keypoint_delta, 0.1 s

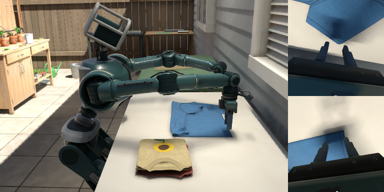R 366 535 1257, 0 100 -1, -8 -1 -100, 47. L 478 542 1580, 38 92 -4, 9 0 100, 40. Base. Camera 1387, -1 30 95, 100 3 0

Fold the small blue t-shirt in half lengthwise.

R501504500499500493501500507 L501504500 B500500500
